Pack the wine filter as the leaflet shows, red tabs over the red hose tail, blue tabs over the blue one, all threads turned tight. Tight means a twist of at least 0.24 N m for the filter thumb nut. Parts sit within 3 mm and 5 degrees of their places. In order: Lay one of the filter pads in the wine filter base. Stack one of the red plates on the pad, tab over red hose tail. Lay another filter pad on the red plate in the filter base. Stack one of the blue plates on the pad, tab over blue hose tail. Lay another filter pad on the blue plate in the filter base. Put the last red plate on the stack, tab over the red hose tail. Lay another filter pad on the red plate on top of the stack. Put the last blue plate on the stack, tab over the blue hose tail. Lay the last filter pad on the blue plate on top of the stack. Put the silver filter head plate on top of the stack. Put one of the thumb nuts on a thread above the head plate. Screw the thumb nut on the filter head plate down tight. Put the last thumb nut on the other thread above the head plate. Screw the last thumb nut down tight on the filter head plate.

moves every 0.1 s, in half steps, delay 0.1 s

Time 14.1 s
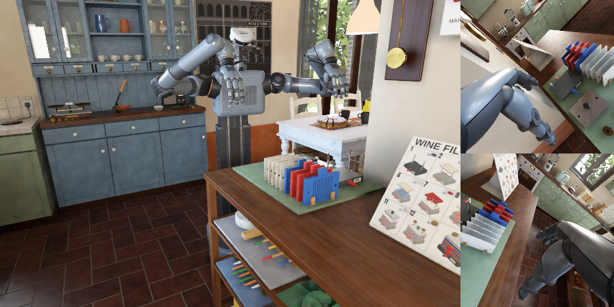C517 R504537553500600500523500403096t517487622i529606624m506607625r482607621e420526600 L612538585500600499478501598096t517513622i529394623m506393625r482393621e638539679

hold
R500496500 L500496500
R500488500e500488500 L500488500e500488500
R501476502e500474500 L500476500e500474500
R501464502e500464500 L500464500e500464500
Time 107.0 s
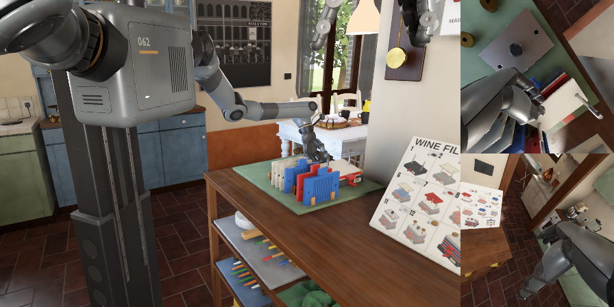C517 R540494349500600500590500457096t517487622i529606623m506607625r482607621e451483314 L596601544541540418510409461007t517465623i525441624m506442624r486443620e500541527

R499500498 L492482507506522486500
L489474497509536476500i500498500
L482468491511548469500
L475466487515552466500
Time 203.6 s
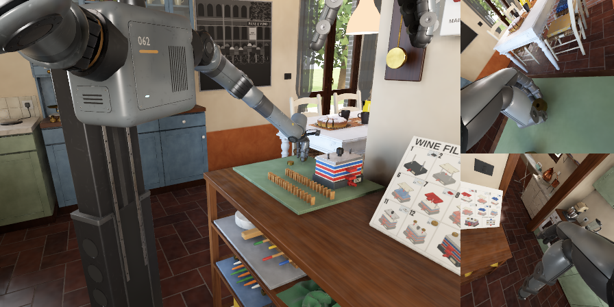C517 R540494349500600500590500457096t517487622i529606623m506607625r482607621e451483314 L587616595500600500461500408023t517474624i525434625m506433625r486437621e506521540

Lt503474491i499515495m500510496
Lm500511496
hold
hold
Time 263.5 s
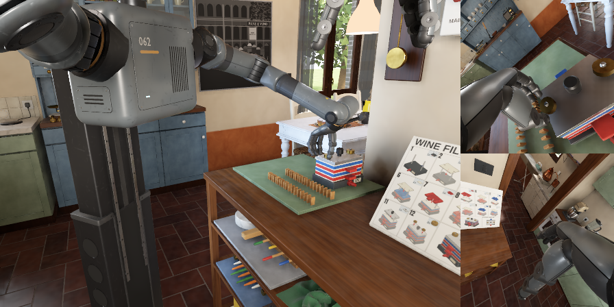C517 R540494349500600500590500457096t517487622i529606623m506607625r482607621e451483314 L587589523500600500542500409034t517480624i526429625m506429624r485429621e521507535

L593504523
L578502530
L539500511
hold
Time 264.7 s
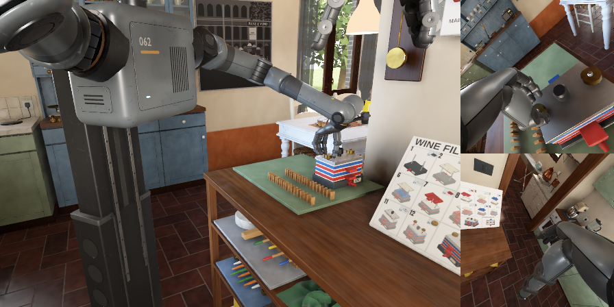C517 R541494349499600500590500457096t517487622i529606623m506607625r482607621e450483313 L591589525500600499542499409037t520483624i526429625m506429624r486432621e523507534

R500500500 L547498483r500497500e530514463
L591502524
L572500545
R504502501 L519502547
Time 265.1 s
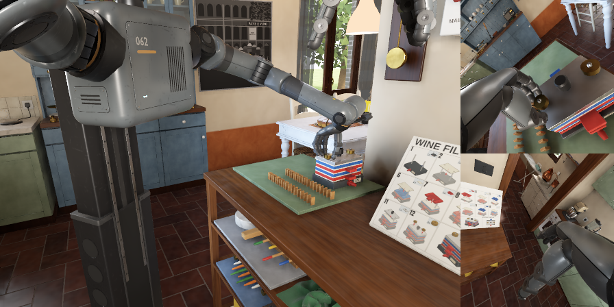C517 R540494349500600500590500457096t517487622i529606623m506607625r482607621e451483314 L595589523499600500543500410035t517478623i526427625m506426625r485429621e527510528

L453500519
R492496500 L409496476
L430496450
L476500449
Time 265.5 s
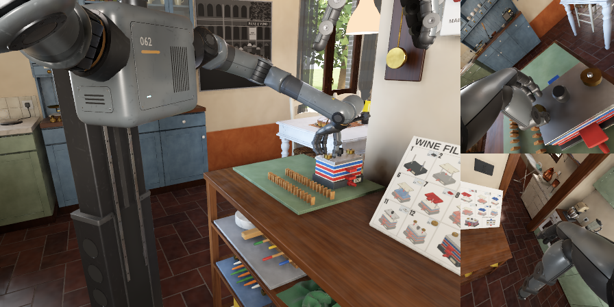C517 R541494349499600500590500457096t517487622i529606623m506607625r482607621e451483314 L591589526501600499542499409038t522483624i526429625m506429624r485428621e523507534

L547498481
L591504524
L571504547
L517502549
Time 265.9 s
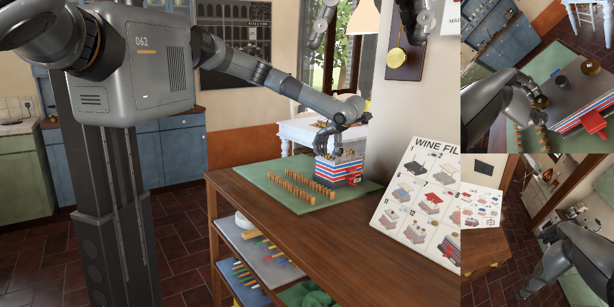C517 R540494349500600500590500457096t517487622i529606623m506607625r482607621e451483314 L595589523499600500543500410035t517478623i526426625m506425625r485428621e527511528

L452500519e470472545
L409494476
L430494450
L475500445t493495499
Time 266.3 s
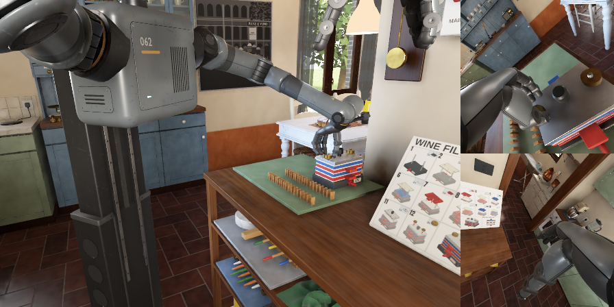C517 R541494349499600500590500457096t517487622i529606623m506607625r482607621e451483314 L592589526501600500543499410037t526483624i526429625m506429624r485428621e523507534

L544498480t497497500
L589502523t499499500
L574502548
L522502550i500504499
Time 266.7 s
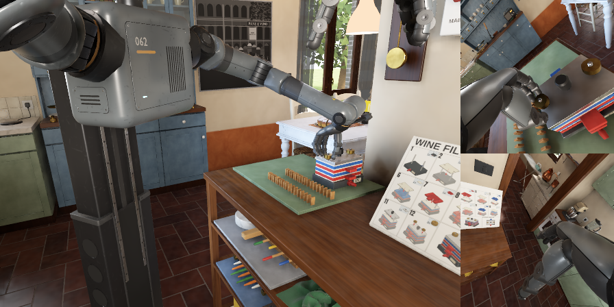C517 R539494349500600500590500457096t517487622i529606623m506607625r482607621e451483314 L595588523499600500543500410035t517478624i526426625m506425625r485428621e527511528

L454502521i500501500
L409496476
L430494450e477480528
L476500449
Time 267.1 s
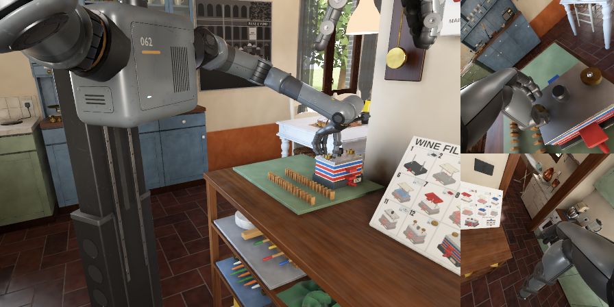C517 R541494349499600500590501457096t517487622i529606623m506607625r482607621e451483314 L591589526501600499542499409038t522484624i526429625m506429624r485428621e522508534

L548498481
L591504524
L574502548
L522502550
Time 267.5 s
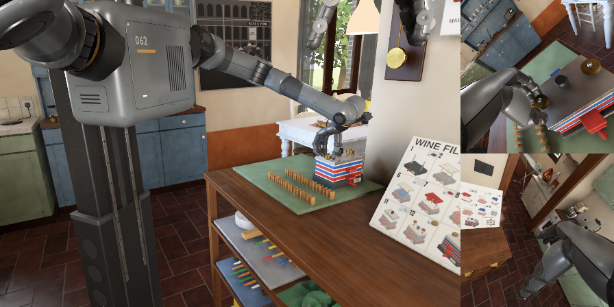C517 R540494349500600500590500457096t517487622i529606623m506607625r482607621e451482314 L595589523499600500543500410035t516478624i526426625m506425625r485428621e527511528

L476500518
L457496476
L467496468499484498500
L487500485500466500500
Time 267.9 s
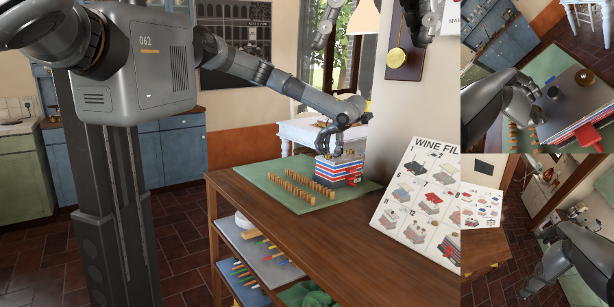C517 R541494349500600500590500457096t517487622i529606623m506607625r482607621e451482314 L595589526500600499542500409032t517478624i526429625m506429624r485428621e525510530

L501504496500456500500
L506504500500454500500e519508475
L503500501501468502500
hold
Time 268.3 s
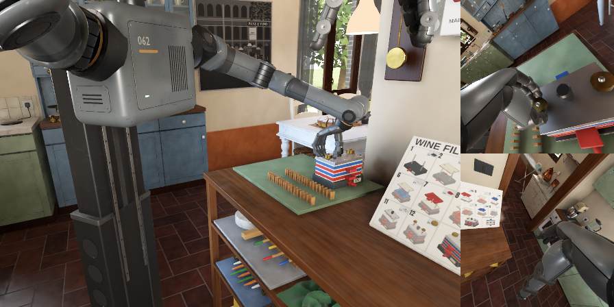C517 R541494349500600500590500457096t517487622i529606623m506607625r482607621e451483314 L593589524500600499567499426032t517478624i526429625m506429624r485428621e527512526

hold
hold
Lt500499500i500502500m500501500r500501500
Lt500495500i499505500m500504500r500504500
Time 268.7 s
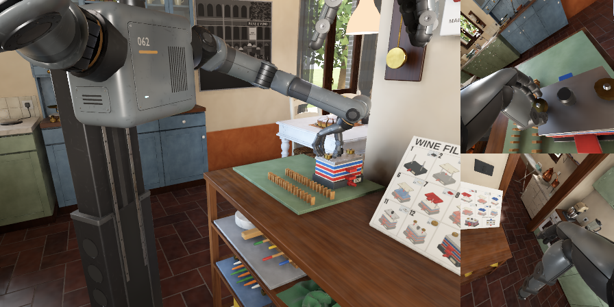C517 R540494349500600500590500457096t517487622i529606623m506607625r482607621e451483314 L593589524500600500571500430032t517478624i526429625m506429624r485428621e528512525

Li499505500m500504500
Lt500495500i499506500m500504500r500504500
Lt501500500i500501500m500499500r500505500
Lt501489497i499506498m500503499r501506500
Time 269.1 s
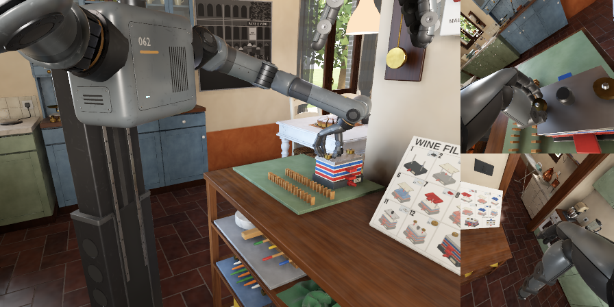C517 R541494349500600500590500457096t517487622i529606623m506607625r482607621e451483314 L593589524499600500571500429025t516475624i525433625m506432625r486432621e528512525

Lt503475492i499513496m500506498
Lt503469489i499517494m500508497
Lt502475492i499514496m500506498
Lt502474491i499516495m500508498r500502500
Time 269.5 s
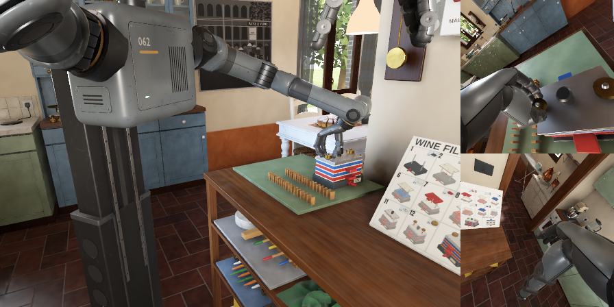C517 R541494349500600500590500457096t517487622i529606623m506607625r482607621e451483314 L593589524499600500571500429022t517472623i525434625m506433624r486438621e528512525

L498498501499500498500t503470489i499518494m500510497
Lt504467486i498520492m500511496
Lt504465485i498521492
hold
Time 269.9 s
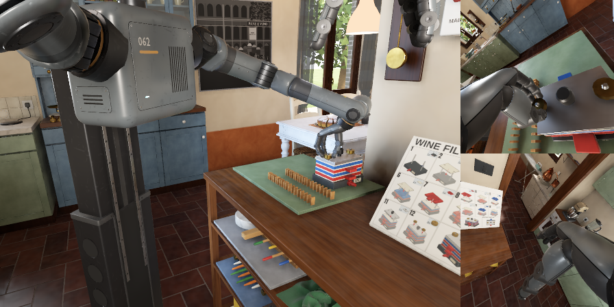C517 R541494349500600500590500457096t517487622i529606623m506607625r482607621e451483314 L593589524500600499571500430021t517472623i525435624m506433624r486440621e528512525

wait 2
L498500501500516500500
L497500499500532500500
L497500499500538500500
L498500501500540500500
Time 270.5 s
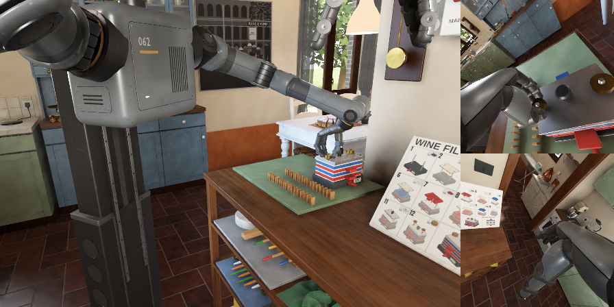C517 R541494349500600500590500457096t517487622i529606623m506607625r482607621e451483314 L593589524500600500563500422021t518472623i525434625m506433624r486440621e527511527

L498500501500540500500
L498500501500540500500
L500500500500538500500
L500500500500538500500t501466485
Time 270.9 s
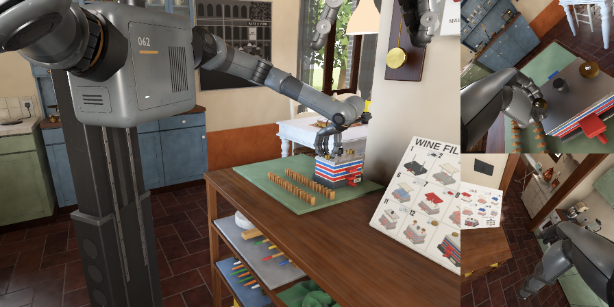C517 R540494349500600500590500457096t517487622i529606623m506607625r482607621e451483314 L593589523500600500538500408021t519471623i525434625m506434624r486440621e524509531

L500500500500530500500
L500500500500520500500
L501500502498514501500t500467486
L501500502498514501500
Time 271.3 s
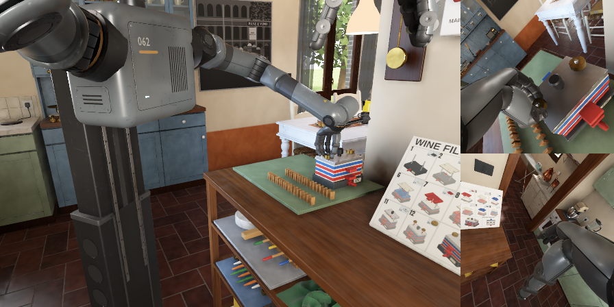C517 R540494349500600500590500457096t517487622i529606623m506607625r482607621e451483314 L593589523500600500518500402021t519471623i525434625m506434624r486440621e522506534

L500500500500514500500
L500500500500514500500
L500500500500514500500
L498500501500514500500t499467486
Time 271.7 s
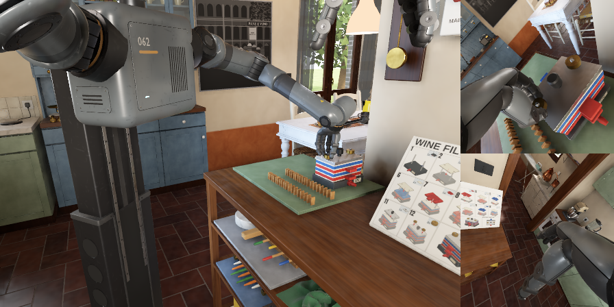C517 R540494349500600500590500457096t517487622i529606623m506607625r482607621e451483314 L593589523499600500509500400021t519471623i525434625m506434624r486440621e521505536

L500500500499514498500
L500500500500516500500
L500500500500516500500
L498500501500516500500
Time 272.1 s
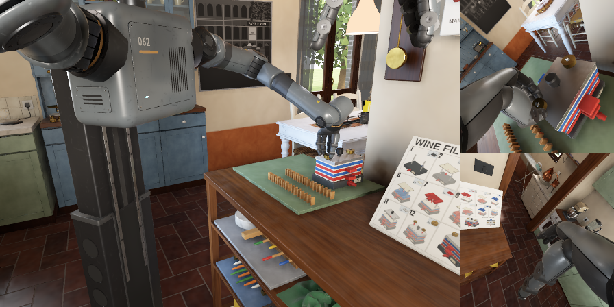C517 R540494349500600500590500457096t517487622i529606623m506607625r482607621e451483314 L593589523499600500500500400021t519471623i525434625m506434624r486440621e520503537

L498500501500524500500
L500500500498532501500t498467486
L500500500498530501500
L498500501500522500500
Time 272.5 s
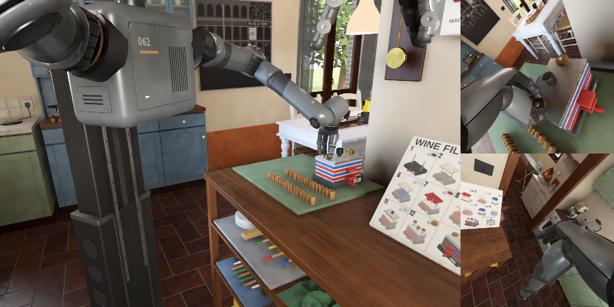C517 R541494349500600500590500457096t517487622i529606623m506607625r482607621e451483314 L593589523499600500484500401021t518471623i525434625m506434624r486440621e518501539

L498500501500516500500
L500500500500514500500
L500500500500514500500
L498500501500496500500
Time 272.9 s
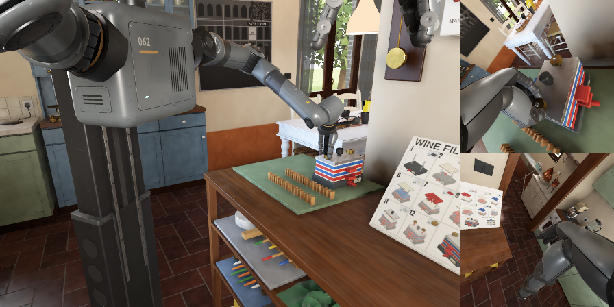C517 R541494349500600500590500457096t517487622i529606623m506607625r482607621e451483314 L593589523499600500472500404021t518471623i525434625m506433624r486440621e517499541

hold
hold
hold
hold
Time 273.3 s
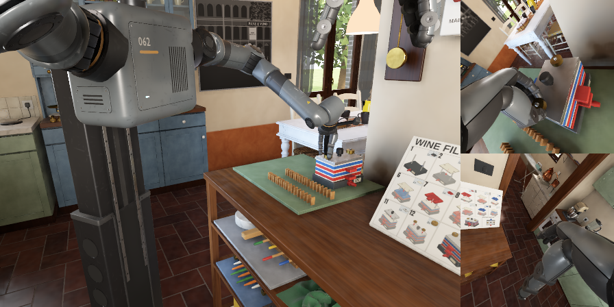C517 R541494349500600500590500457096t517487622i529606623m506607625r482607621e451483314 L593589523499600500474500403021t517471623i525434625m506433624r486440621e517499540

L498500501500512500500
L498500501500524500500
L498500501498528501500
L498500501498528501500
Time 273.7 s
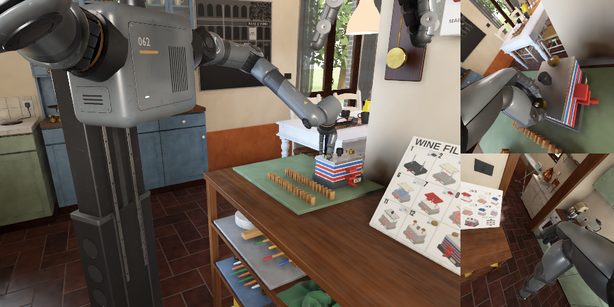C517 R540494349500600500590500457096t517487622i529606623m506607625r482607621e451483314 L593589523499600501464500407021t517471623i525434625m506433624r486440621e516498541

L498500501500518500500
L498500501500508500500
hold
hold
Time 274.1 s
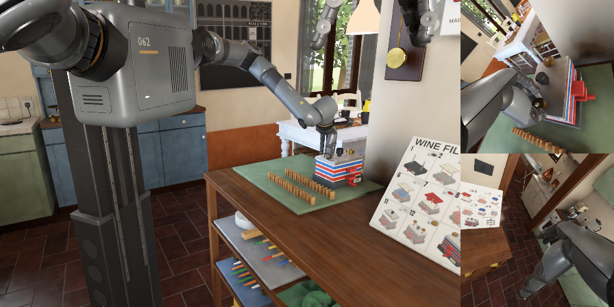C517 R540494349500600500590500457096t517487622i529606623m506607625r482607621e451483314 L593589523499600500456500410021t517471623i525434625m506433624r486440621e515496542

Lt498483495i499511497m500506498
Lt500501500i500501500m500501500
Li500499500m500499500r500499500
Lt500501500i500498500m500498500r500498500
Lt499501500i500498500m500497500r500497500
L500498500t499502500i500498500m500497500r500496500
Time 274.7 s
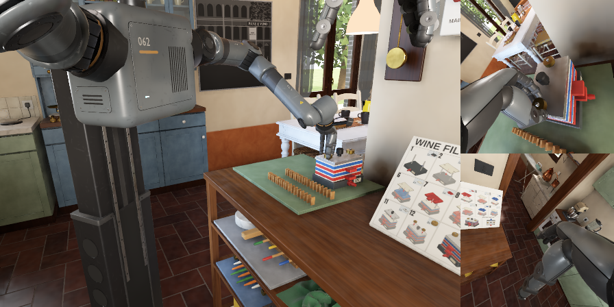C517 R540494349500600500590500457096t517487622i529606623m506607625r482607621e451483314 L593589523499600500455500411026t518474623i525431625m506431625r486438621e515495543

Lt499505500i500496500m500496500r499491500
Lt499505500m500498500
Lt499503500i500499500m500501500
Lm500501500
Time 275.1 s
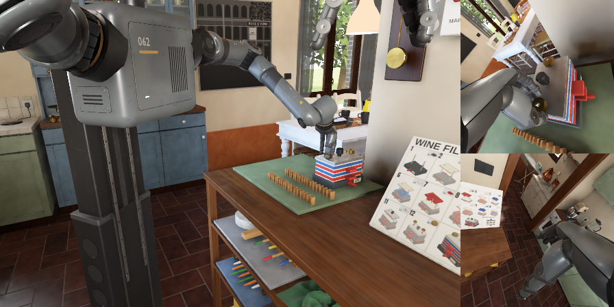C517 R540494349500600500590500457096t517487622i529606623m506607625r482607621e451483314 L593589523499600500455500411034t517478623i526428625m506427625r485430621e515495543

Lt500499500m500501500
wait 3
L500496500
L500488500
L498478501
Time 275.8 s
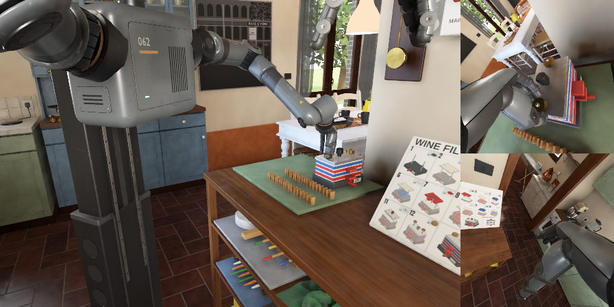C517 R540494349500600500590500457096t517487622i529606623m506607625r482607621e451483314 L593588523499600500455500411032t517478623i526429625m506429625r485429621e515495543

L498468501
L497458499502500499500
L497450499504502499500
L495434497512506498500
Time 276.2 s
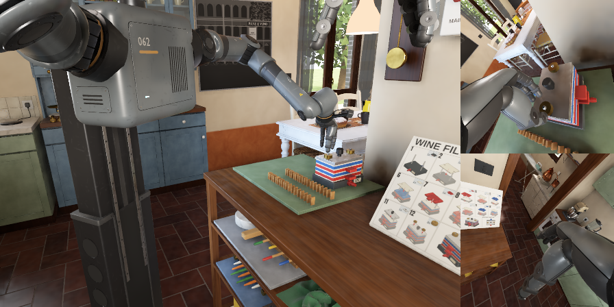C517 R540494349500600500590500457096t517487622i529606623m506607625r482607621e451483314 L593581523500600501455501411032t517478623i526429625m506429625r485429621e514490543

L488412495525508499500
L485398492532512496500
L483400493534514496500
L483416493532512496500
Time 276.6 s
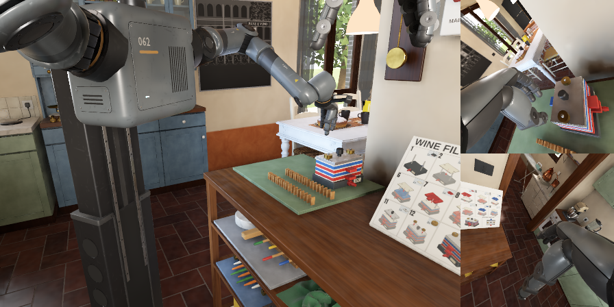C517 R540494349500600500590500457096t517487622i529606623m506607625r482607621e451483314 L590561523503598519448518416032t517478623i526429625m506429625r485429621e512480544

L488438495527508498500
L493462498516506499500
L497484499
hold
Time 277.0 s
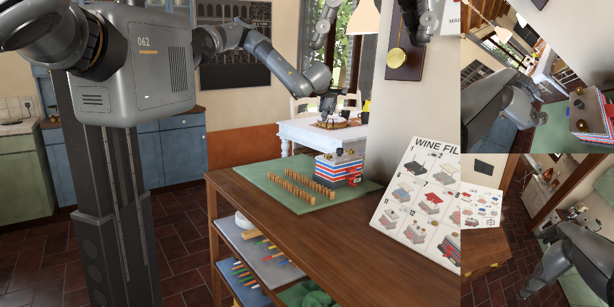C517 R540494349500600500590500457096t517487622i529606623m506607625r482607621e451483314 L588549522507593535444533424032t517478623i526429625m506429625r485429621e510475544

hold
hold
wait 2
L500502500
hold
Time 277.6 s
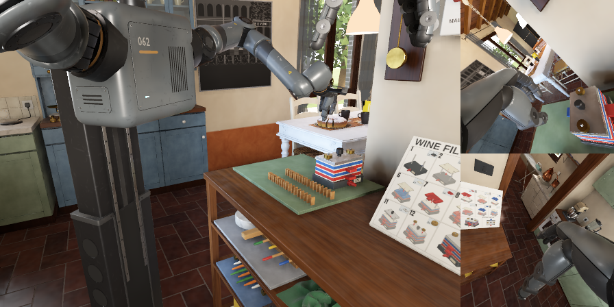C517 R540494349500600500590500457096t517487622i529606623m506607625r482607621e451483314 L588549522507594535444532424032t517478623i526429625m506429625r485429621e510475544

hold
L500500500
hold
hold
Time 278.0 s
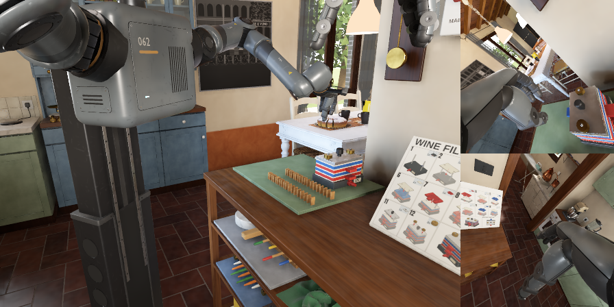C517 R540494349500600500590500457096t517487622i529606623m506607625r482607621e451483314 L588550522507594535444532424032t517478623i526429625m506429625r485429621e510475544

hold
hold
hold
hold
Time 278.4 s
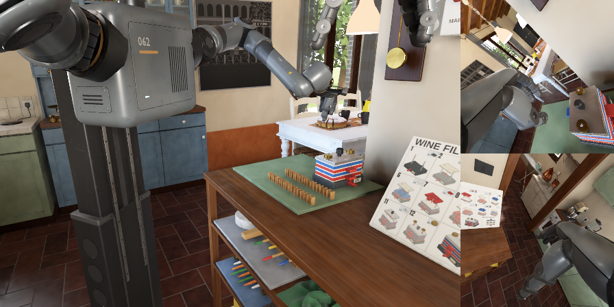C517 R540494349500600500590500457096t517487622i529606623m506607625r482607621e451483314 L588550522507594535444532424032t517478623i526429625m506429625r485429621e510475544

done
